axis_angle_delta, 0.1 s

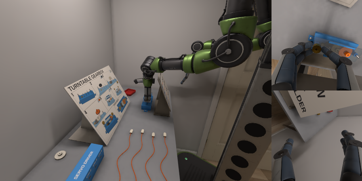R 356 -147 182, 68 19 -71, 68 18 71, 126, tips 0 -75 146, 12 74 147, -12 74 147. L 399 160 83, -1 1 -100, 64 -77 -1, 22, tips 0 21 145, 12 -19 146, -12 -18 146. Base. Camera -22 749 443, 61 -69 -39, -75 -66 1

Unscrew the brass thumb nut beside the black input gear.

right position: 0.0 0.0 0.0; thumb: 0.0 0.0 0.0
left position: 0.0 -0.1 0.1; rotation: -0.02 -0.01 -1.00 33.9; gripper: 2.5; thumb: 0.0 0.1 -0.1; index: 0.0 -0.1 0.0; middle: 0.0 -0.2 0.0
base: 0.0 0.0 0.0
